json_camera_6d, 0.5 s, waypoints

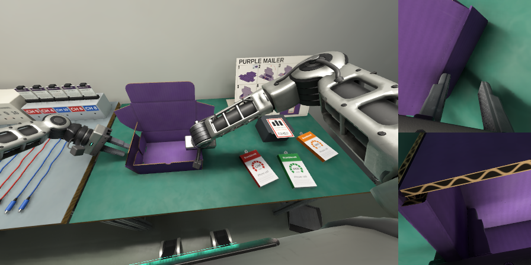R 1 64 599, -3 28 96, -100 7 -5, 9. L -301 70 540, 68 42 60, -69 64 33, 37. Base. Head -9 50. Camera 521, 0 -65 -76
{"right": {"position": [0.001, 0.064, 0.599], "rotation": [0.079, 0.957, -0.279, -0.996, 0.067, -0.052], "gripper": 0.009}, "left": {"position": [-0.301, 0.070, 0.540], "rotation": [0.245, 0.637, -0.731, -0.689, 0.645, 0.331], "gripper": 0.037}, "base": [0.000, 0.000, 0.000], "head": [-0.155, 0.871]}

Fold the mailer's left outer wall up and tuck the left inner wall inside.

{"right": {"position": [0.002, 0.071, 0.609], "rotation": [0.085, 0.959, -0.270, -0.996, 0.073, -0.054], "gripper": 0.009}, "left": {"position": [-0.320, 0.070, 0.533], "rotation": [0.084, 0.757, -0.648, -0.620, 0.549, 0.560], "gripper": 0.056}, "base": [0.000, 0.000, 0.000], "head": [-0.155, 0.871]}
